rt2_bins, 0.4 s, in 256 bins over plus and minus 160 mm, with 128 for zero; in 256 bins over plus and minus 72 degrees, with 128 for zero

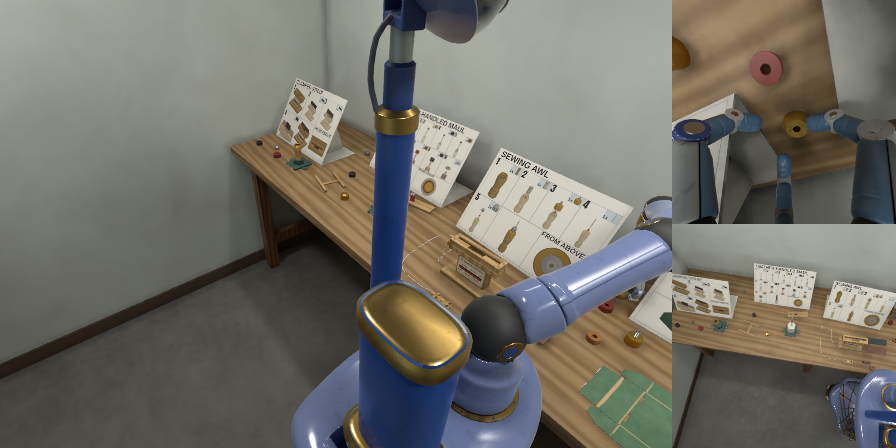R 670 -46 844, 1 -6 -100, 82 57 -3, 54, tips 0 -35 136, 30 18 136, -30 18 136. Base. Camera -415 -207 1659, 46 65 -60, 80 -59 -3

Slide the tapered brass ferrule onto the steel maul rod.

0 133 130 117 132 129 121 158 128 128 128 128 128 128 128 128 128 128 128 128
